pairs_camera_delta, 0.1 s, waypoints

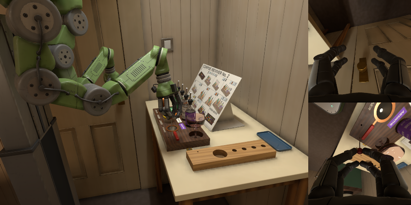R 82 56 844, 26 95 18, 72 -31 62, 10, tips 18 -12 147, 18 14 146, -18 7 144, -18 -9 144. L -243 -62 1252, 9 80 59, -99 4 10, 65, tips 18 40 147, 18 -41 147, -18 -40 147, -18 40 147. Base. Camera 529, -7 -93 -36

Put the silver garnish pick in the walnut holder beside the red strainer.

R: position x=-16 y=+8 z=+30 rotation rx=+0.0 ry=-4.3 rz=-1.3 grip=-10 thumb thumb_x=+0 thumb_y=+4 thumb_z=-1 index index_x=+0 index_y=-6 index_z=-2 middle middle_x=+0 middle_y=+0 middle_z=+0 ring ring_x=+0 ring_y=+0 ring_z=+0 | L: position x=+1 y=+0 z=+0 rotation rx=+0.1 ry=+0.0 rz=+0.0 grip=-1 index index_x=+0 index_y=+0 index_z=+0 middle middle_x=+0 middle_y=+1 middle_z=-1 ring ring_x=+0 ring_y=+0 ring_z=+0 | base forward=+0 left=+0 turn_left=+0.0
